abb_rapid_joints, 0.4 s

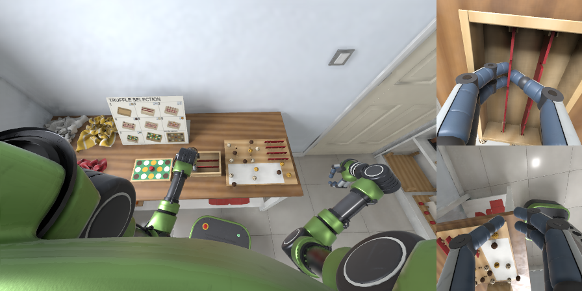R joints 38 3 110 29 -85 136, 454 -450 967, 0 0 -100, -98 -18 0, 13, tips 0 -16 145, 12 15 147, -12 15 147. L joints 0 -15 107 -10 -58 -163, 412 232 834, -9 -2 -100, 96 25 -9, 0, tips 0 8 145, 12 -7 146, -12 -7 146. Torso joints 720. Base. Camera 97 14 1709, 48 12 -87, 23 -97 0
T_ROB_R: MoveAbsJ [38.4,3.1,110.2,28.8,-85.1,136.1], vmax, fine, tool0;
T_ROB_R: g_MoveTo 13.5;
T_ROB_R: Set_thumb [0.0,-15.7,145.4];
T_ROB_R: Set_index [11.5,14.8,146.7];
T_ROB_R: Set_middle [-11.5,14.8,146.7];
T_ROB_L: MoveAbsJ [-0.3,-15.0,106.7,-10.1,-58.3,-162.5], vmax, fine, tool0;
T_ROB_L: g_MoveTo 0.0;
T_ROB_L: Set_thumb [0.0,8.0,144.8];
T_ROB_L: Set_index [11.5,-7.2,146.1];
T_ROB_L: Set_middle [-11.5,-7.1,146.0];
Set_torso [720.5];
Set_base [0.0,0.0,0.0];

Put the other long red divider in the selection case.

T_ROB_R: MoveAbsJ [29.4,2.8,107.9,24.4,-80.3,141.7], vmax, fine, tool0;
T_ROB_R: g_MoveTo 13.7;
T_ROB_R: Set_thumb [0.0,-15.6,145.9];
T_ROB_R: Set_index [11.5,15.2,146.9];
T_ROB_R: Set_middle [-11.5,15.2,146.9];
T_ROB_L: MoveAbsJ [-0.2,-15.1,109.6,-9.8,-61.0,-163.1], vmax, fine, tool0;
T_ROB_L: g_MoveTo 2.0;
T_ROB_L: Set_thumb [0.0,10.7,144.9];
T_ROB_L: Set_index [11.5,-9.5,146.0];
T_ROB_L: Set_middle [-11.5,-9.3,146.0];
Set_base [0.0,0.1,0.0];
